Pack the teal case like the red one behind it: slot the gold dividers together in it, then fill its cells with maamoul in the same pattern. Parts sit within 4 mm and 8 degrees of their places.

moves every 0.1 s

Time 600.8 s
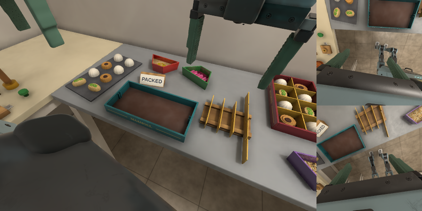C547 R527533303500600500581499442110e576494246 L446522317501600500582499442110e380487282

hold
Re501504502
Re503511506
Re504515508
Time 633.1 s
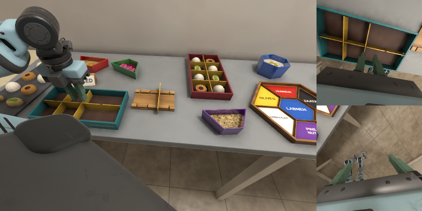C547 R609533236500600500581500442110e621514169 L434580335500600499600500492021e369545300

L544494507500499500500
L549500508
L550501508
L549501507
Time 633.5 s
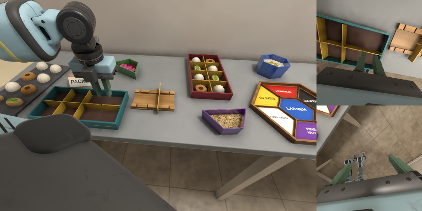C547 R609533236500600500581500442110e621514169 L457579339500600499600500493021e382534316

L549500508e541483532
L549500508
L550501508
L550500508501499499500
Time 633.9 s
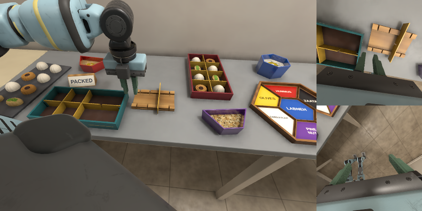C547 R609533236500600500581500442110e621514169 L479579343499600499600500493021e400526329

L548502508
L546506508e545496516
L541511507
L528516505
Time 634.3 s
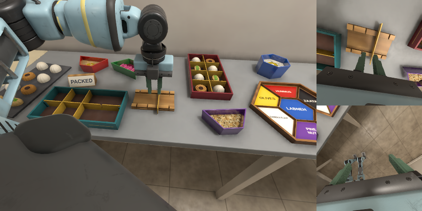C547 R609533236500600500581500442110e621514169 L497582346500600500600500494021e419524336

L514516503
L504510501
hold
hold
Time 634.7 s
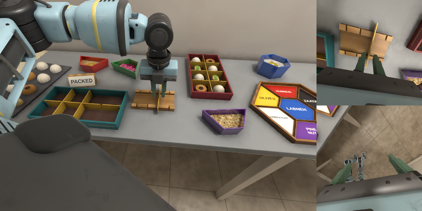C547 R609533236500600500581500442110e621514169 L499586346500600500600500494021e423525337

hold
hold
L500507499
L500514498
L500517499
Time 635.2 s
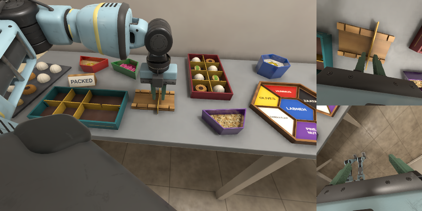C547 R609533236500600500581500442110e621514169 L500589346500600500600500494021e423526337

L500514500
L500509500
hold
hold
L500500500500501500478
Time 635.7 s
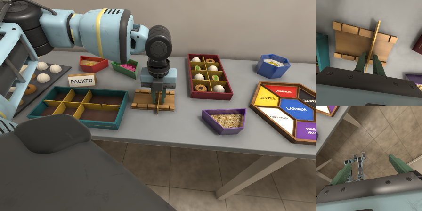C547 R609533236500600500581500442110e621514169 L500593346500600500600500494021e424527337

hold
hold
hold
hold
hold
